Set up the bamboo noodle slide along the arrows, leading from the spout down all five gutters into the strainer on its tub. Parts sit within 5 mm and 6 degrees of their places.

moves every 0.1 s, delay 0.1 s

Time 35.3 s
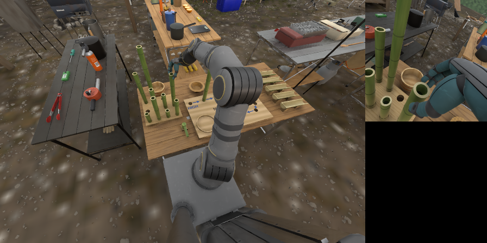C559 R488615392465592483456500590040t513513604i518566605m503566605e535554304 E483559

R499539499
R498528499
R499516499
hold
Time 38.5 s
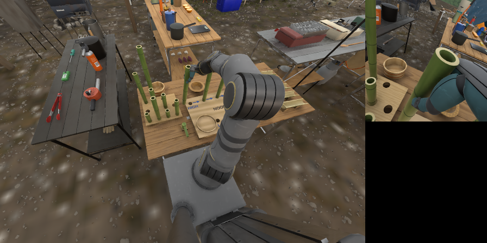C559 R509616386458590494479497598021t513522604i519554605m504555605e537548291 E483559

R567500487501515502500
R568499491502515502500
R569499497502515502500
R569499502502515502500
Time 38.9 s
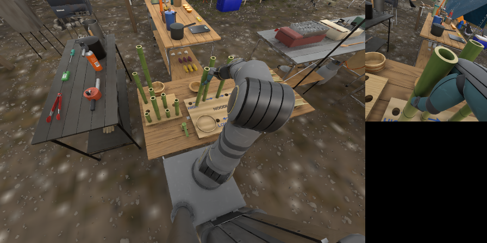C559 R534616382455589505500494600021t514522604i518555606m504555605e537547285 E483559

R568499508502515502500
R567499512502516502500t500516495
R566499515502516502500
R565498517502516502500
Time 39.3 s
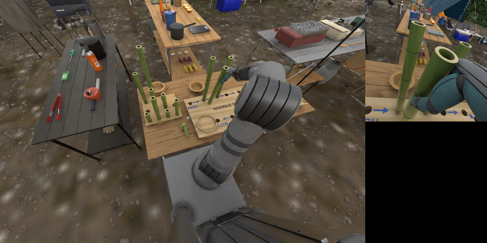C559 R557616385454587515518492598021t514522604i518554606m504555605e542548287 E483559

R563498521502516501500
R560499525503516501500
R552501532503516501500
R544503538503517501500
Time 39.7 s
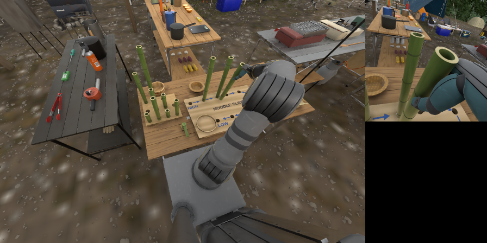C559 R576615391456586524533491594021t513521604i518554606m504555605e549552294 E483559

R532508539503516501500
R522512535503515501500
R512516526503512501500
R506517516502508500500
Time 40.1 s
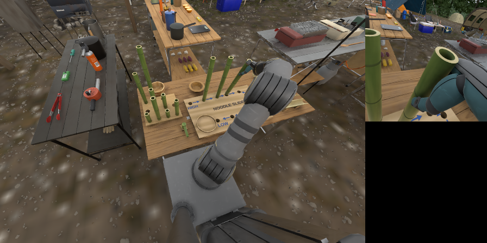C559 R589618404460585535550489586021t513522604i518554606m504555605e555558302 E483559

R502513508501505500500
hold
hold
hold
